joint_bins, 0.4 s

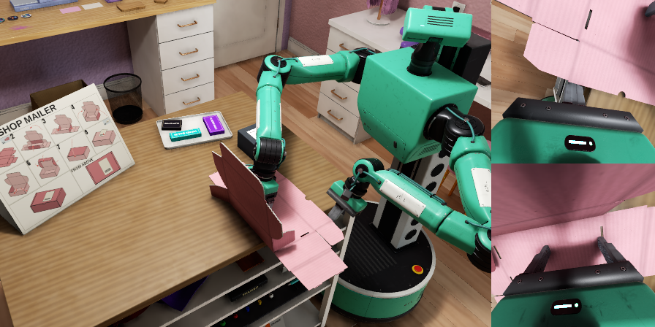R joints 99 1 -104 66 -85 76 -123, 690 84 876, 18 2 -98, 13 -99 0, 96. L joints 78 58 -84 135 57 -82 96, 492 213 850, 45 -6 -89, 26 -95 19, 0. Torso joints 516. Base. Camera 1169 931 1864, -35 -68 -64, -90 44 3

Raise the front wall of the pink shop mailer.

127 128 128 128 127 127 128 224 144 126 140 122 152 118 120 0 130 128 128 128
